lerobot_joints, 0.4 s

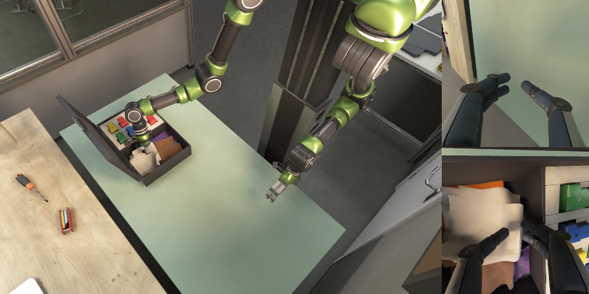R joints 21 14 68 25 -86 65, 537 -376 911, 10 -27 -96, -3 -96 27, 20, tips 0 -19 146, 12 18 147, -12 18 147. L joints 3 -42 123 0 -79 -3, 286 225 977, 67 0 -74, -74 0 -67, 18, tips 0 18 146, 12 -17 147, -12 -17 146. Torso joints 841. Base. Camera 801 423 2084, -39 -39 -83, -74 68 3
{"right_j1.pos": 20.6, "right_j2.pos": 14.1, "right_j3.pos": 68.0, "right_j4.pos": 24.8, "right_j5.pos": -86.4, "right_j6.pos": 65.5, "right_grip.pos": 16, "right_thumb_x.pos": 0.0, "right_thumb_y.pos": -19.1, "right_thumb_z.pos": 145.7, "right_index_x.pos": 11.5, "right_index_y.pos": 17.6, "right_index_z.pos": 146.9, "right_middle_x.pos": -11.5, "right_middle_y.pos": 17.7, "right_middle_z.pos": 146.8, "left_j1.pos": 2.8, "left_j2.pos": -42.5, "left_j3.pos": 123.4, "left_j4.pos": 0.2, "left_j5.pos": -78.7, "left_j6.pos": -3.1, "left_grip.pos": 14, "left_thumb_x.pos": 0.0, "left_thumb_y.pos": 18.3, "left_thumb_z.pos": 145.6, "left_index_x.pos": 11.5, "left_index_y.pos": -16.7, "left_index_z.pos": 146.6, "left_middle_x.pos": -11.5, "left_middle_y.pos": -17.0, "left_middle_z.pos": 146.4, "t1.pos": 840.7, "forward.pos": 0.0, "left.pos": 0.0, "turn_left.pos": 0.0}

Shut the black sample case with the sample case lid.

{"right_j1.pos": 20.7, "right_j2.pos": 13.1, "right_j3.pos": 74.9, "right_j4.pos": 22.9, "right_j5.pos": -90.7, "right_j6.pos": 68.1, "right_grip.pos": 16, "right_thumb_x.pos": 0.0, "right_thumb_y.pos": -19.1, "right_thumb_z.pos": 146.0, "right_index_x.pos": 11.5, "right_index_y.pos": 17.8, "right_index_z.pos": 146.8, "right_middle_x.pos": -11.5, "right_middle_y.pos": 17.9, "right_middle_z.pos": 146.7, "left_j1.pos": 2.8, "left_j2.pos": -42.5, "left_j3.pos": 123.4, "left_j4.pos": 0.2, "left_j5.pos": -78.7, "left_j6.pos": -3.0, "left_grip.pos": 15, "left_thumb_x.pos": 0.0, "left_thumb_y.pos": 18.9, "left_thumb_z.pos": 145.7, "left_index_x.pos": 11.5, "left_index_y.pos": -16.5, "left_index_z.pos": 146.1, "left_middle_x.pos": -11.5, "left_middle_y.pos": -17.1, "left_middle_z.pos": 146.4, "t1.pos": 840.7, "forward.pos": 0.0, "left.pos": 0.0, "turn_left.pos": 0.0}
